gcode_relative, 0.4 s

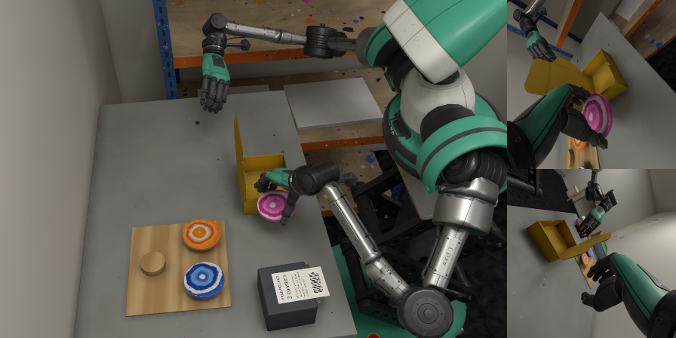R 551 -251 174, 36 35 -87, -30 92 24, 32, tips 15 23 124, 21 70 125, 4 70 125, -12 71 122, -27 73 109. L 414 68 107, 33 6 -94, -20 98 -1, 90, tips 15 5 125, 21 -101 125, 4 -100 126, -12 -97 121, -28 -96 106. Base. Camera 567 885 1068, -8 -70 -71, -99 11 0

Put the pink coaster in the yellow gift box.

T1 G91 G1 X0.0 Y0.0 Z0.0 A0.0 B0.0 C0.0 S32.2
T2 G91 G1 X1.3 Y-89.2 Z-3.5 A0.2 B0.4 C-6.7 S75.7
T2 M100 (thumb) -0.5 0.9 -0.4
